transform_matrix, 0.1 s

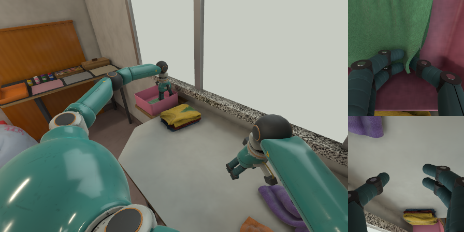R 485 -239 128, 22 26 -94, -91 39 -10, 50, tips 0 -34 145, 12 33 146, -12 33 146. L 672 427 35, 3 -1 -100, 100 1 3, 5, tips 0 11 144, 12 -11 146, -12 -11 146. Base. Camera 106 -402 598, 49 67 -56, 77 -63 -8
right matrix: -0.345 -0.913 0.217 0.485 -0.882 0.395 0.258 -0.239 -0.322 -0.102 -0.941 0.128; gripper: 0.050; thumb: 0.000 -0.034 0.145; index: 0.012 0.033 0.146; middle: -0.012 0.033 0.146
left matrix: -0.008 0.999 0.031 0.672 1.000 0.009 -0.010 0.427 -0.011 0.031 -0.999 0.035; gripper: 0.005; thumb: 0.000 0.011 0.144; index: 0.012 -0.011 0.146; middle: -0.012 -0.011 0.146
base: 0.000 0.000 0.000

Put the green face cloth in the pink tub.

right matrix: -0.345 -0.913 0.217 0.485 -0.882 0.395 0.258 -0.239 -0.321 -0.102 -0.941 0.128; index: 0.012 0.032 0.146
left matrix: -0.009 0.999 0.032 0.674 1.000 0.010 -0.010 0.427 -0.011 0.032 -0.999 0.035; gripper: 0.017; thumb: 0.000 0.017 0.145; index: 0.012 -0.018 0.147; middle: -0.012 -0.017 0.147
